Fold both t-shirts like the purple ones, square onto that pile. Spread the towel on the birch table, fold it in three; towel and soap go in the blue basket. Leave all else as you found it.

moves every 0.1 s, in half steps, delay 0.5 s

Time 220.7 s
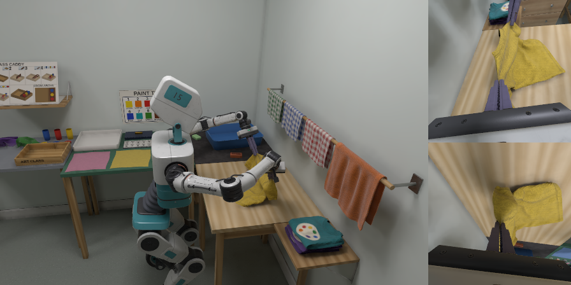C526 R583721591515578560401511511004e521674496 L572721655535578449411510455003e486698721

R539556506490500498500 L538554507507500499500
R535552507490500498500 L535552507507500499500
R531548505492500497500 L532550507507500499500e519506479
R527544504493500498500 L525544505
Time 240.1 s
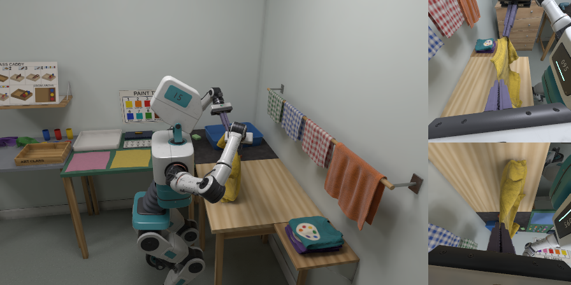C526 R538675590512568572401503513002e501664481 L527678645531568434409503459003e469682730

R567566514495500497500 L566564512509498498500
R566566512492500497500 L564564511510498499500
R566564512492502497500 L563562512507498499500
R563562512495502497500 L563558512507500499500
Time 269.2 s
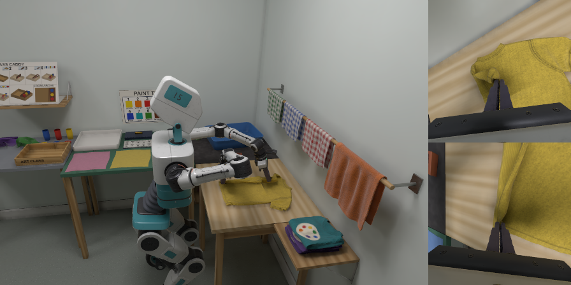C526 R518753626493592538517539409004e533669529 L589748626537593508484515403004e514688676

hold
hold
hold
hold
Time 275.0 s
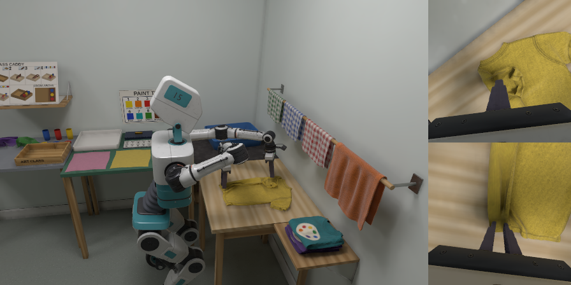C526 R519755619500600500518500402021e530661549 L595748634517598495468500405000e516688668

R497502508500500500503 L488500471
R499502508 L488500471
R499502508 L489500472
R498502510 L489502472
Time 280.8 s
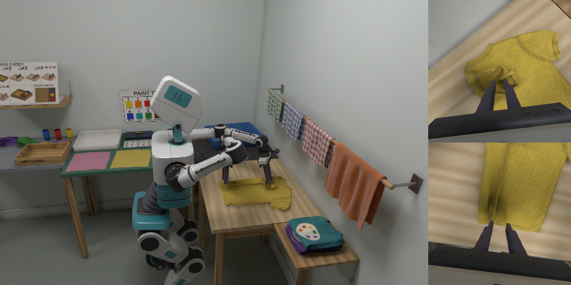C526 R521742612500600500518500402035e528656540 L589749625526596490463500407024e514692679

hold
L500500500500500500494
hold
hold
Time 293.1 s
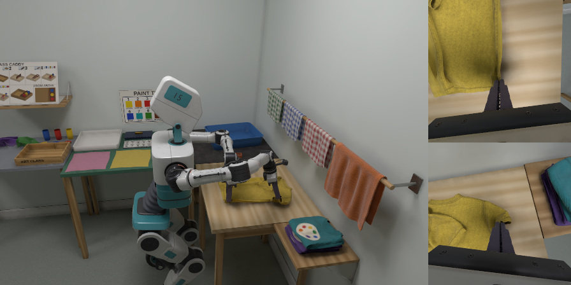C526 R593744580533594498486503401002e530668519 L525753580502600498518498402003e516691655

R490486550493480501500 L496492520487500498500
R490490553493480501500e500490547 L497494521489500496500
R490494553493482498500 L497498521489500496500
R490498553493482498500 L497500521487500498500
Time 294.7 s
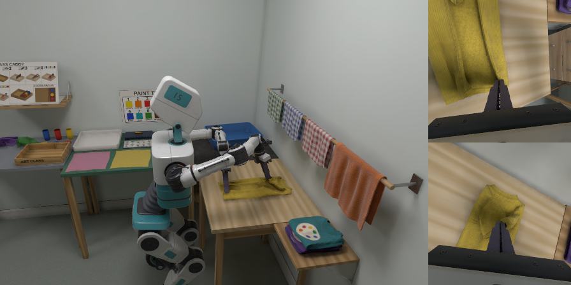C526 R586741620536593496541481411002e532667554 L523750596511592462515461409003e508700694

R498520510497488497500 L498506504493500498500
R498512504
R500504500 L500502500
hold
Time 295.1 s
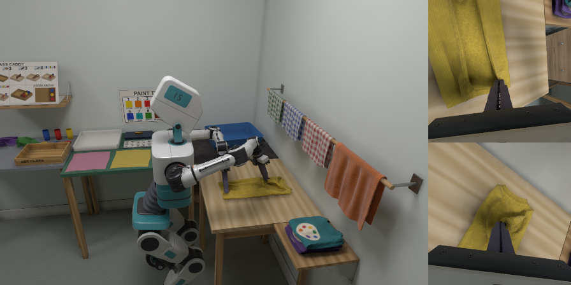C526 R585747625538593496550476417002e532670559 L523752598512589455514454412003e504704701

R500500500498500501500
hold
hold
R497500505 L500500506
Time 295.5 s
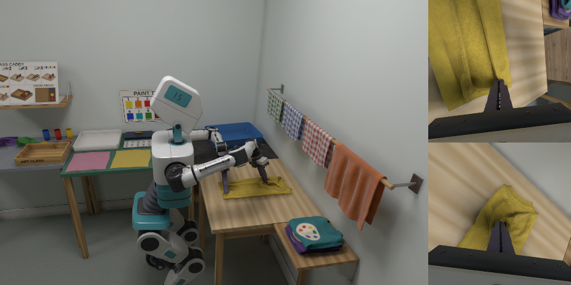C526 R584750627539592497555474421002e532672560 L523753599513586452513450414003e501707704

R491500511 L499500508
R489500512 L498500510
R492500512500500500510 L498500510500500500509
R495500510 L499500508
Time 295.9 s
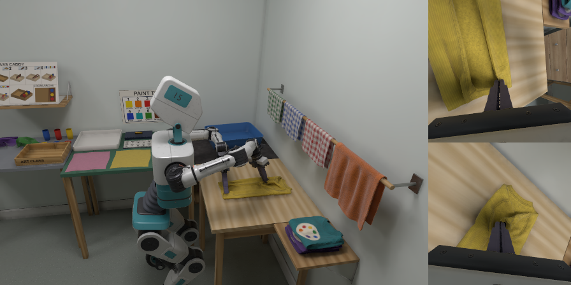C526 R584750627539592497555474421002e532672560 L523754599513587452513450414003e501707704

R495500507500500500516 L499500508500500500513
R494500505505498503500 L499500508
R491500508512496508500 L498498510
R489502512516494513500 L497498515506500500500
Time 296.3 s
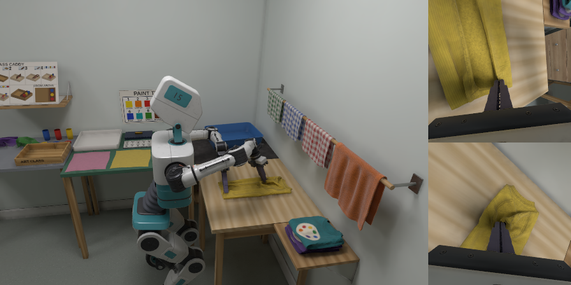C526 R583750629539592497555474421002e532672562 L522754600513587452513450414003e500707706

R487502516517494514500 L495498522513500502500
R484500521517494514500 L495492525517500504500
R480500522514492514500 L495486528521498503504
R481494521512494511500 L494476534525500505500
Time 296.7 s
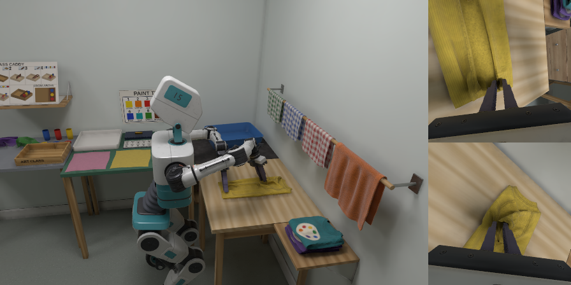C526 R581750631537593500556477421018e532672562 L522753602513586452513450414016e498707707

R483484520508498506500 L492466541526502506506
R489464515505502503500 L492454546527504504500
R492448509501506502500 L492450549526506499500
R497462503 L495468531517506499500
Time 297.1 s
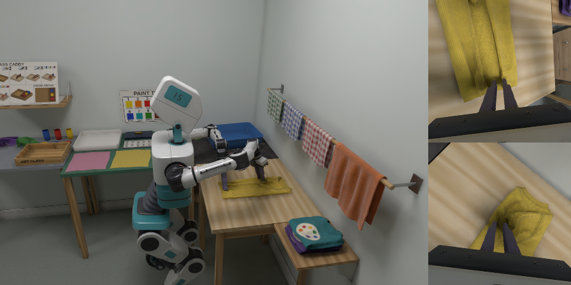C526 R578751635527595513562493421018e534674557 L521752607512591460514459410021e499704707

R498488501500502500500 L498490510
L501500502501500502500
hold
R500500497500502500503 L500500503
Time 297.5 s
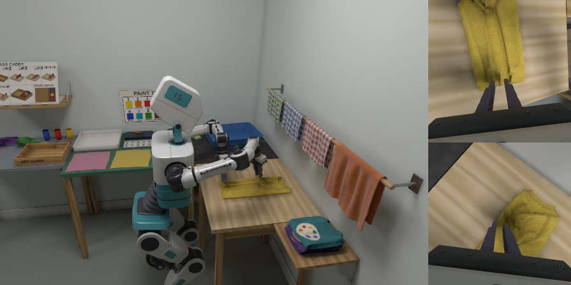C526 R575745638523596519562501422018e534674555 L520744617509597479513478403026e502694704

R502498487498510501500 L500498516502502499500
R505494475498518504500 L501494528503502497503
R507492468500522506500 L500492537504502499500e481490524
R507492465498524504500 L501492541506504498500e478488527
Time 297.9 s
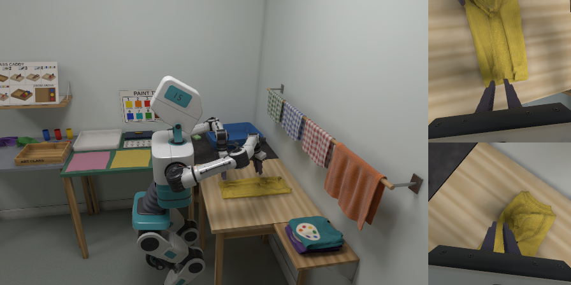C526 R575742639523596518561500421018e533672556 L519741619509598484511483402026e503690703

R507494465498524504500 L502492546506504498500
R508494467498524504503 L503492547506504498500
R510492465500526506500 L506492547507504496500
R508492467500528506500e496486493 L507492549507506496503
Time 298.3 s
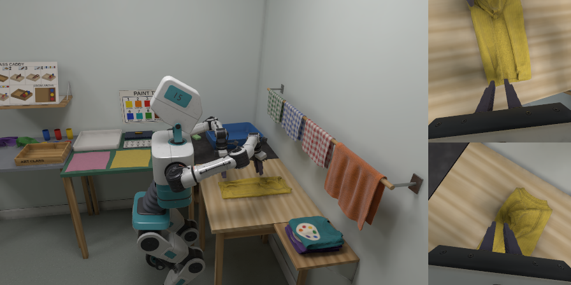C526 R575741635523596515553501415021e533671555 L519740624510598485510484402026e501689706

R508492467498528507500 L510490552507506496500
R508492467497528505503 L513490549507504496500
R508494467497528505500 L516492547507504496500
R508496469498530507500 L519494544509506495504
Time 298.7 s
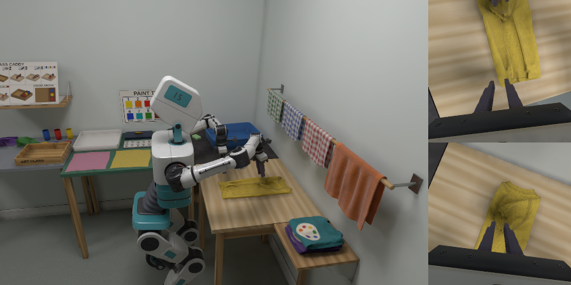C526 R577739627522597510536502407024e533669551 L520738634512599489507488401029e496688712

R508496472500532506500 L522496539509506495500
R508498472500530506503 L526498533509506495500
R509498474498530507500 L530498529505508493500
R507500478499532508500 L536498524502512490500
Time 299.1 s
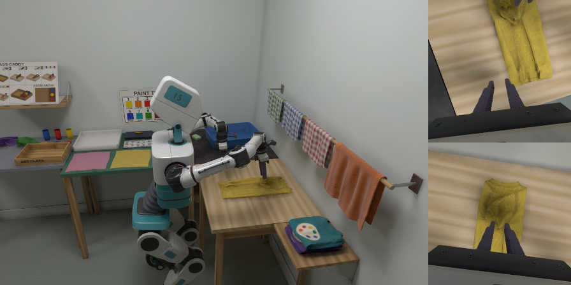C526 R579737620519598505515502401027e533667550 L523736645514599493502493400032e490687718

R506502482504532507500 L542500519499514490500
R507502481508530509503 L550500518498514488503
R507500481509530511500 L557502520497514487500e487504509
R509500482509532511500 L561502522497516487500
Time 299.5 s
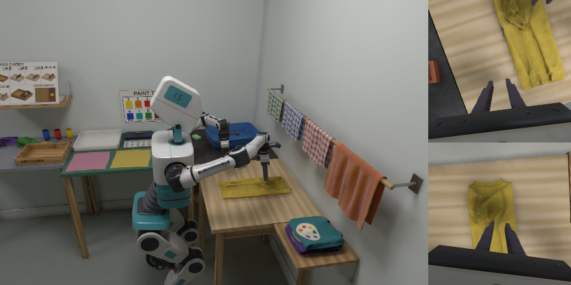C526 R581737613515599500491502400030e532667548 L528735653518598498497499400036e486687720

R510502484508532509500 L565502521498516486500
R511504485506530510500 L568504518498514486500
R511502485508530512500 L570504517497514487500
R512502487509532511504 L568502515497516487500
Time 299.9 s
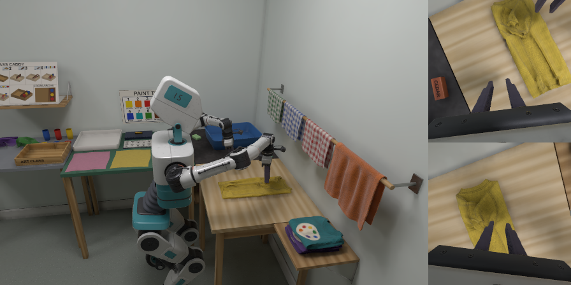C526 R582737609508600501468504405033e533668548 L538735657525597495486499401036e484689722

R512502487509532511500 L567502514497516484500
R514502488509532511505 L566502512497516484503
R515502493508532509500 L562504511497514487500
R516504494508532509503 L557504509497512490500
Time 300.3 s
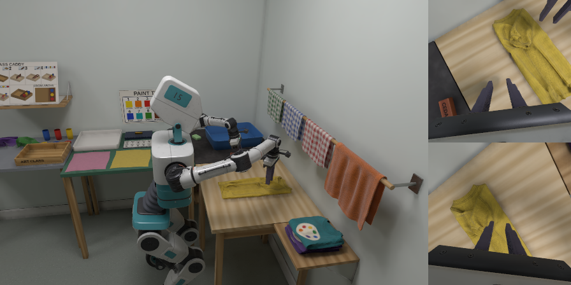C526 R584737606501600506446505416033e534670545 L553736662533594490475498403039e482691724

R515504495509532511500 L554504504495510491500e515502490
R516504497509532511500e500506500 L553506497495510491500
R516502500509532511500e501506502 L552508493495510494500
R515500503509530508500 L551510488495510494500
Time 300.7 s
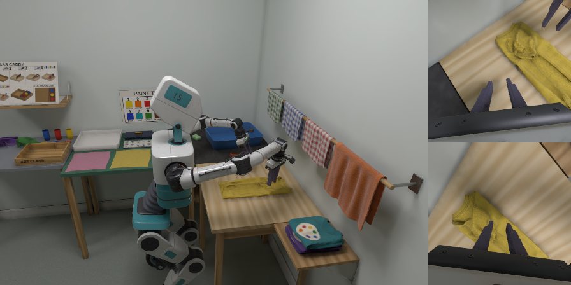C526 R587738603495599513426505433038e535673543 L567737665541590483462499407041e483694723

R517506504511530507500 L550512484495508494500
R518504506514530504500 L550510481495508494500
R521504509514528501500 L549510477495508494500
R521506509514528501500 L545512475495508494500
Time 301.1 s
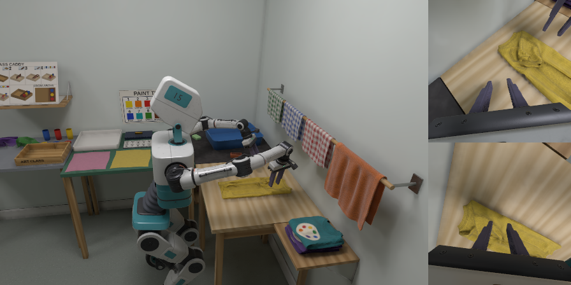C526 R591738602492597522412503453040e536675543 L579738665544587476455498411042e487696720

R523508509516528500500 L543512474495508494500
R525508508516528500500 L543512474496508495500
R525510508516528500500 L542512472498508494500
R526510509516528500500 L539512472496506495500
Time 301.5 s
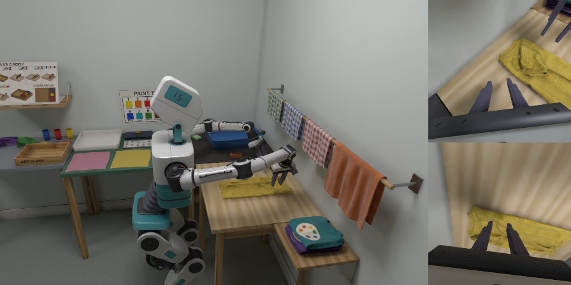C526 R594739603493594532403502475040e536677541 L590741661545584469448496415042e493698715

R526510509514526501500 L536512472496506495500
R526510509514526501500 L535512470496506495500
R528510508513526500500 L532512473496506495500
R529510507513524500500 L529510475496504495500
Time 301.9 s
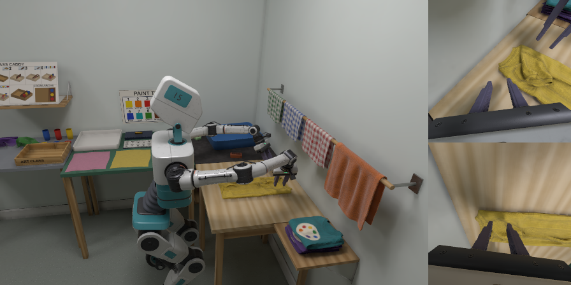C526 R600741605501590543400503497040e536680535 L600743655545581463442495418042e499701707

R528512508513524500500 L527508477496504495500
R526512506513524500500 L523508478499504496500
R526510506513522500500 L512506487
R526510506513520500500
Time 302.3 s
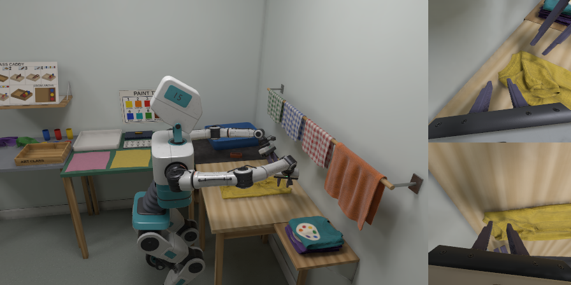C526 R606743607511585552402501518040e536682530 L608746649546579458438494422042e505703699

R525510508511520501500
R524510506508520501500
R515506503504512499500
hold
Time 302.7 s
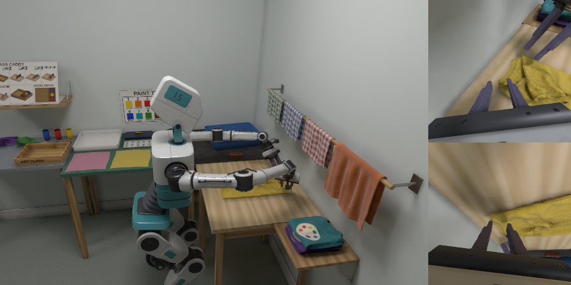C526 R612746608520580557406499535040e536685528 L613748643546577455435495424042e509704691

R500500500502500499500
hold
hold
R500510500 L499510498
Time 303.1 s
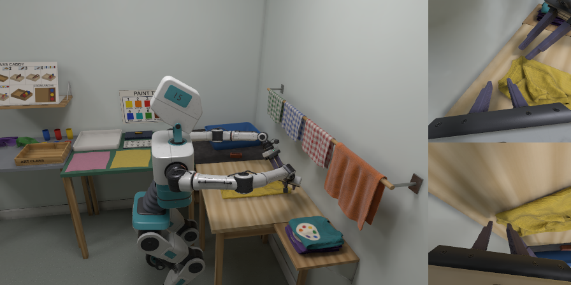C526 R617748610528576559413495548040e537687527 L613748644547577456436495424042e509704691

R502520499 L497520497
R504526499 L499524496
R504524499 L497522497
R503520500 L497520497
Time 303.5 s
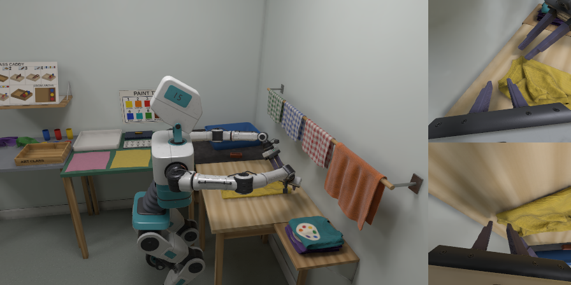C526 R617748610529575559413495549040e536688527 L613748644547577456436495424042e509704691

R500516500 L500516500
R500508500 L500510500
L500504500
hold
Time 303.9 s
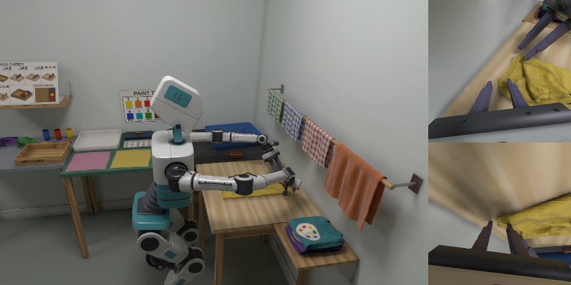C526 R618752610529575559413495549040e537690527 L613752643547576456436495424042e509706691

hold
hold
R500504500498500501496 L500502500500500500494
hold
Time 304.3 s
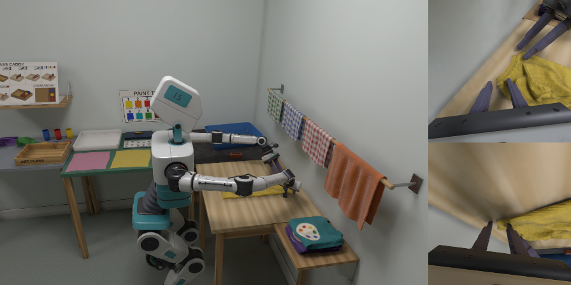C526 R618754610529575560413495549040e537692528 L613755643547576455436495424042e508707691

hold
hold
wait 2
R500504500500500500494 L500504500500500500494
R497504503 L500502497
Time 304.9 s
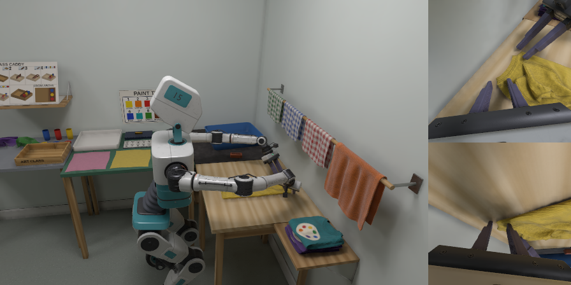C526 R618754610529575559413495549040e537692528 L613755643547576455436495424037e508708691

R494504502500500500492 L499502496501500502494
R494504502 L496502495
R494504502497500500495 L496502495500500500492
R493504504 L496502495
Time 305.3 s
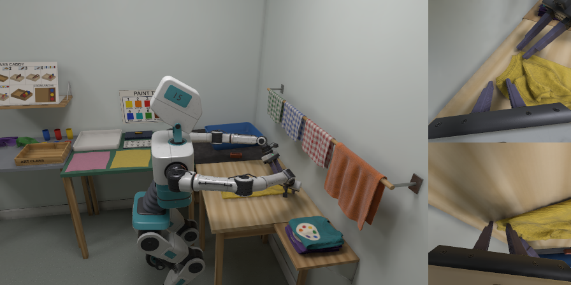C526 R618754610529575560413495548030e537692528 L613755643547576455436495424031e508708691

R494504502498500501493 L496502495500500500495
R494504502 L496504493
R494504502500500500497 L496504493500500500496
R494504502 L496502493
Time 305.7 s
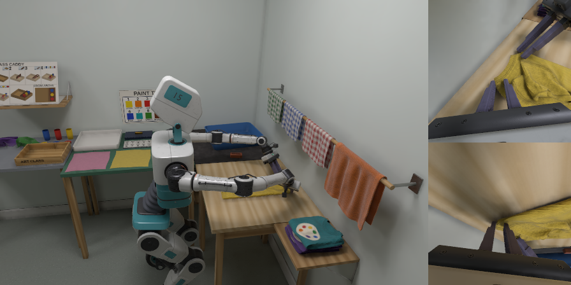C526 R617754610529575560413495548017e537692527 L612755642546576455435495424017e508708691

R494504502500500500495 L496502495501500502495
R494504502 L495502494
R496504501498500501500
R496504501 L497504497
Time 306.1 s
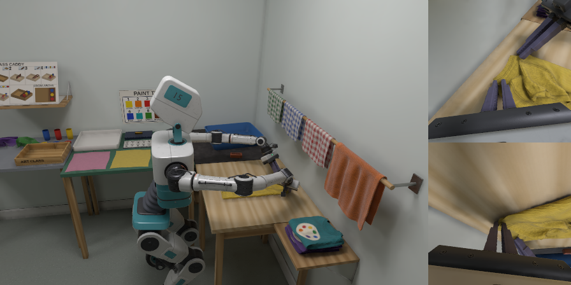C526 R615754611529575559413495549006e537691527 L611755641547576455436495424006e508708692

hold
R498504501
hold
hold
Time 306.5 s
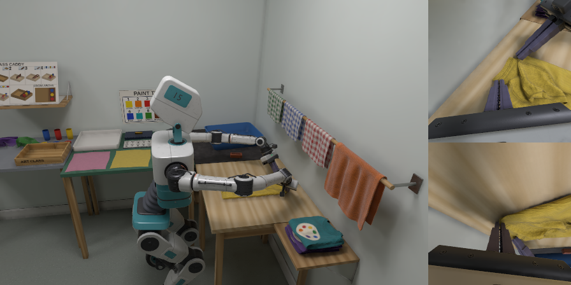C526 R614754612529575560413495549003e536690526 L610754640547577456436495424004e507708693

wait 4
R494490500499496498500 L496488498502504499500e500490506
R490476498497492497500e496478493 L492474497503508497500e498482510
R489466499498490494500 L489466496503512495500
R486466499496490493500 L486464496505512493500
R483466499496488493500 L483464496506512495500
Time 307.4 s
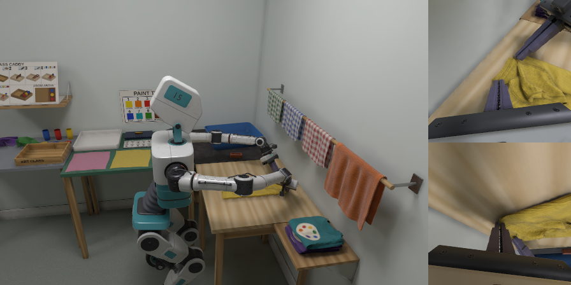C526 R614754612529575559413495549003e536690526 L610754639547576456436495424004e507708693

R479464497496488493500 L482464497506512495500
R476464497496486493500 L478462495506514495500
R473462496496486493500 L472462495506514495500
R468462496496486493500 L468462493506514495500
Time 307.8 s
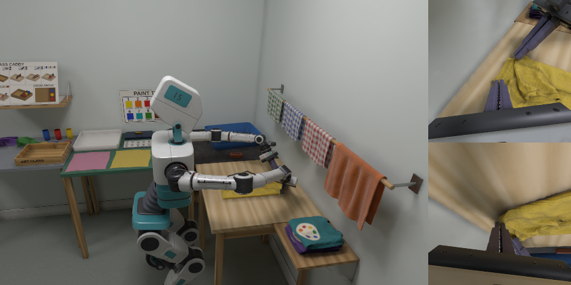C526 R612749612528575560410499543003e536686525 L608749639546576454431498428004e507706695

R465462496496486493500 L465462493505514493500
R461464494495484494500 L461464494506516492500
R457464492494484492500 L458466491508516494500e482482526
R454464492495484491500 L454466489508516494500
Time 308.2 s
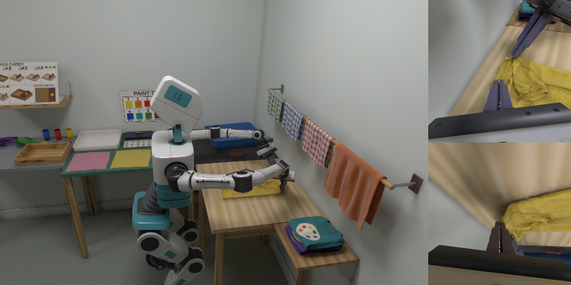C526 R607741611527575560406506535003e534682521 L603741638545576454424505435004e505703698

R451468492495484491500 L450466490508516494500
R447472493495484491500 L445470491508518494500
R443472491495482491500 L444472490508518494500
R441476490495482491500 L440476488508518494500
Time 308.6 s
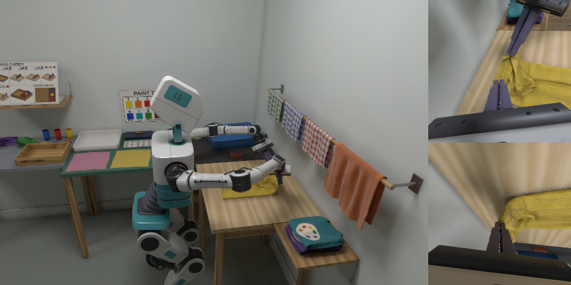C526 R599733610525576560404513524003e532677515 L595733636544576453418513444004e502700704

R438480489495482491500e475480471 L437478488508518494500
R437484491495482491500 L436484489508518494500e475486526
R434486490495482491500 L436488489508518494500e477488525
R433492489496484493500 L434492488506518495500
